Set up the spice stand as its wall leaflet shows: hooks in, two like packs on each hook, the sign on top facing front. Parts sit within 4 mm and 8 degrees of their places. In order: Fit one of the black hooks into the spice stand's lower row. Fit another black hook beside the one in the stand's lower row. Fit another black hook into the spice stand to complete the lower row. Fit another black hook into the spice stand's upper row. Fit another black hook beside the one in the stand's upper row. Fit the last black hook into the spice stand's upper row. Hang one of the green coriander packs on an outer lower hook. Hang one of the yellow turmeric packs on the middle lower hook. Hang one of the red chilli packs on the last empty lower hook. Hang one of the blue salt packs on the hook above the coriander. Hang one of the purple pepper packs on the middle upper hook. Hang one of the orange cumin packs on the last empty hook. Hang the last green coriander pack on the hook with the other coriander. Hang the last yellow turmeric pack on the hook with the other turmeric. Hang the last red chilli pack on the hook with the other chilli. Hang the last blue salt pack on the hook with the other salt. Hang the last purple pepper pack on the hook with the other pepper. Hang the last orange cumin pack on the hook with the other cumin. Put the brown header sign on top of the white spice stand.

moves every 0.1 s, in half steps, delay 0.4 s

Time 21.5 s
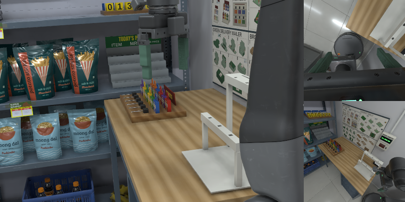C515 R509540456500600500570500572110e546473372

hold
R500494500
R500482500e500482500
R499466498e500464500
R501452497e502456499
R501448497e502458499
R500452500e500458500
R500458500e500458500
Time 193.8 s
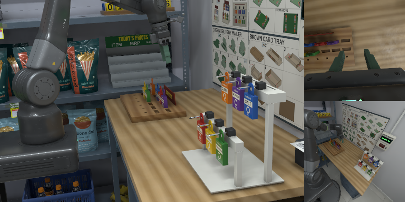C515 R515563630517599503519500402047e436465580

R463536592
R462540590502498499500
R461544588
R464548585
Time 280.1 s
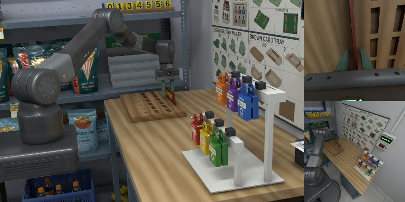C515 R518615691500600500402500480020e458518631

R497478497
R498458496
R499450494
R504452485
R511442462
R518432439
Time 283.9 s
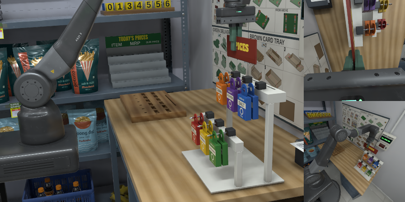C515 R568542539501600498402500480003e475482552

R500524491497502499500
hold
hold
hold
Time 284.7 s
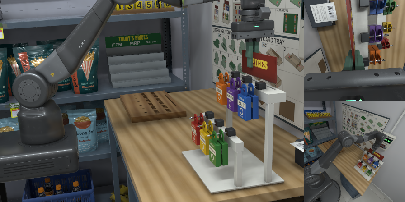C515 R574551519501600497402500481003e484490544

R497510508
R495514509
R495514504500498500500
R496514502502498499500
R498514501
R498514501503500501500
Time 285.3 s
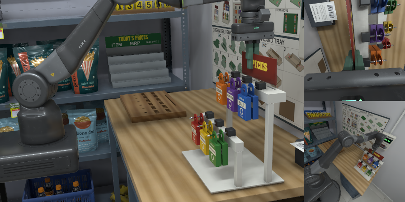C515 R574553520501600497402500481003e484490544

R498512501504500500500
R498506501
R496500502
hold
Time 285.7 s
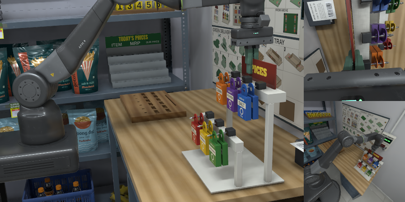C515 R574556520501600498402500480003e484490544

hold
R496500502501500502525
hold
hold
hold
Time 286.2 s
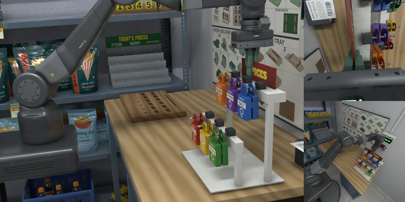C515 R574558520501600500402501480003e484490543

R498498501
hold
hold
hold
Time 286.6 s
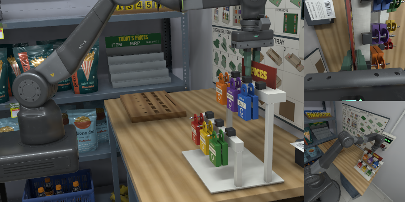C515 R574558520500600500402500480021e484491543

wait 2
R495498504
hold
R497498503
hold
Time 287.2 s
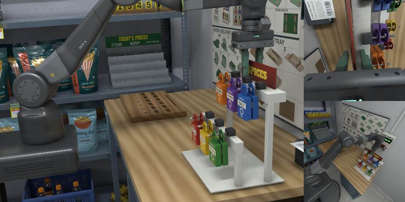C515 R574558520500600500402500480028e484491543

hold
R495478509
R494456516
R491436524
R488428527499500498540
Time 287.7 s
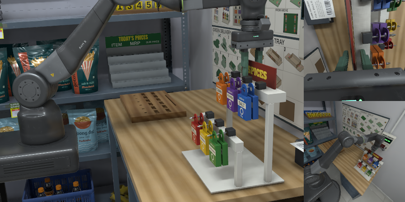C515 R574558521500600500402500480028e484491543

R474438530500500500540
R455454532500500500540
R429470533500500500540
R409476537500500500540
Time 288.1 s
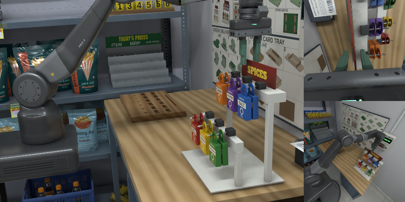C515 R573548524500600500402500480028e483489545

R399480540
R405482537
R426486530
R447490520
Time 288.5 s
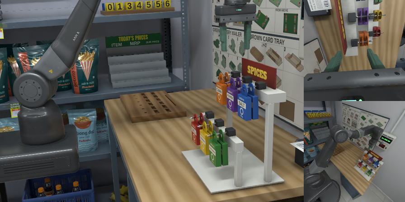C515 R561539531500600500402500480072e472479548

R472494511
hold
hold
hold
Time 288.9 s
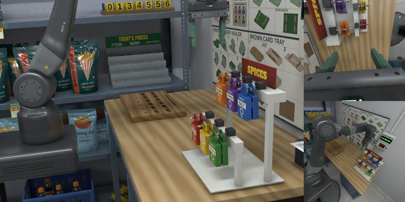C515 R543536538501600500402501480080e453467551

hold
hold
hold
hold
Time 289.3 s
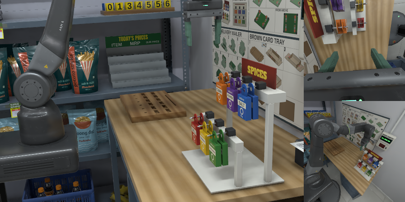C515 R541535539500600500402500480080e450465551

hold
hold
hold
hold
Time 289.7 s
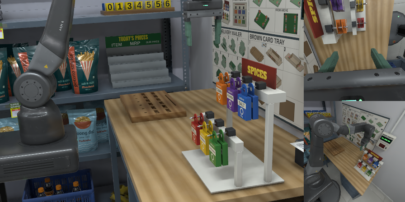C515 R541535539500600500402500480080e450465551

hold
hold
hold
hold
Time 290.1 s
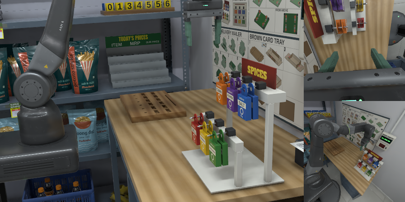C515 R541535539500600500402500480080e450465551

done
